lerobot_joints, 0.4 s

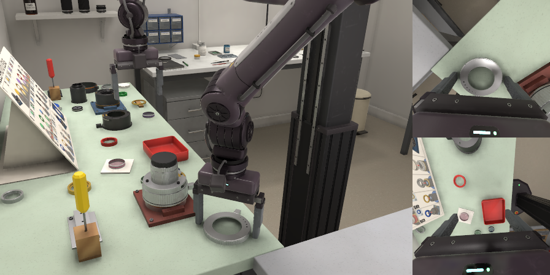R joints 90 48 -119 115 -63 -12 64, 380 -201 174, 0 0 -100, -100 0 0, 110. L joints 66 48 -124 100 -40 -24 1, 321 237 14, 0 0 -100, 70 -71 0, 110. Torso joints 917. Base. Camera 611 774 471, -38 -84 -40, -91 41 1
{"right_j1.pos": 90.2, "right_j2.pos": 48.4, "right_j3.pos": -119.5, "right_j4.pos": 114.9, "right_j5.pos": -62.9, "right_j6.pos": -12.1, "right_j7.pos": 63.6, "right_grip.pos": 100, "left_j1.pos": 66.5, "left_j2.pos": 47.7, "left_j3.pos": -124.5, "left_j4.pos": 99.8, "left_j5.pos": -39.8, "left_j6.pos": -23.5, "left_j7.pos": 1.1, "left_grip.pos": 100, "t1.pos": 917.1, "forward.pos": 0.0, "left.pos": 0.0, "turn_left.pos": 0.0}

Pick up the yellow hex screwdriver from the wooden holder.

{"right_j1.pos": 90.2, "right_j2.pos": 48.4, "right_j3.pos": -119.5, "right_j4.pos": 115.0, "right_j5.pos": -62.9, "right_j6.pos": -12.1, "right_j7.pos": 63.7, "right_grip.pos": 100, "left_j1.pos": 69.2, "left_j2.pos": 50.3, "left_j3.pos": -123.6, "left_j4.pos": 104.3, "left_j5.pos": -43.3, "left_j6.pos": -24.0, "left_j7.pos": 2.3, "left_grip.pos": 100, "t1.pos": 917.2, "forward.pos": -0.1, "left.pos": -0.2, "turn_left.pos": 0.0}
